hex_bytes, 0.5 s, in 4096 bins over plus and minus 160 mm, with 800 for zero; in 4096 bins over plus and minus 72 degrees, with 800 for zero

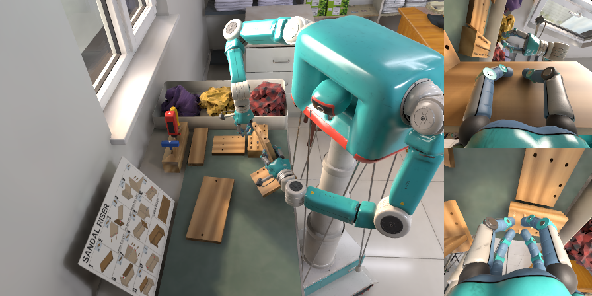R 36 940 1109, 7 100 3, 59 -7 80, 18, tips 0 -16 123, 15 0 123, 0 16 123, -16 0 123. L 118 880 915, -30 1 95, -85 -45 -26, 19, tips 0 18 121, 20 0 122, 0 -14 122, -14 0 122. Base. Camera 1090, -5 68 73, 100 7 0

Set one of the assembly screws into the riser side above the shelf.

6ACA5B9FE859830801DB080080080080080080080080080080080080076BA176B485480A428F73800800800800800800800800800800800800800800800
